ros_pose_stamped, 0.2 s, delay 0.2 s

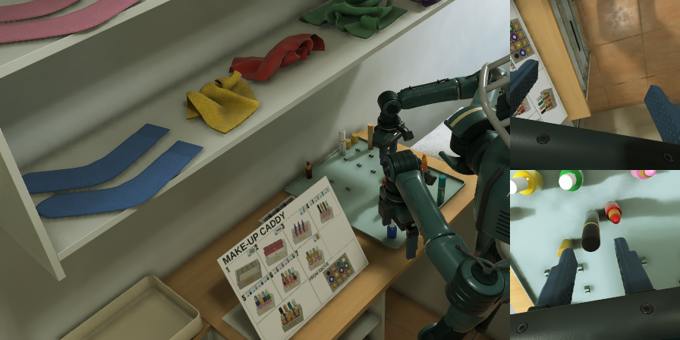R 125 -537 140, 0 0 -100, 87 49 0, 40. L 351 -32 330, 0 0 -100, 0 100 0, 110. Base. Camera 856 904 1362, -16 -78 -61, -95 28 -12
right_pose: {position: {x: 0.1246, y: -0.5369, z: 0.1399}, orientation: {x: 0.506, y: 0.863, z: -0.002, w: 0.002}}
right_gripper: {position: 0.0398}
left_pose: {position: {x: 0.3506, y: -0.0322, z: 0.3304}, orientation: {x: 0.000, y: 1.000, z: 0.000, w: 0.000}}
left_gripper: {position: 0.1100}
base: {forward: 0.0000, left: 0.0000, turn_left: 0.000}

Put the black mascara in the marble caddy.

right_pose: {position: {x: 0.1199, y: -0.5376, z: 0.1348}, orientation: {x: 0.506, y: 0.863, z: -0.002, w: 0.000}}
left_pose: {position: {x: 0.3512, y: -0.0325, z: 0.3304}, orientation: {x: 0.000, y: 1.000, z: 0.000, w: 0.000}}
base: {forward: 0.0001, left: 0.0000, turn_left: 0.000}
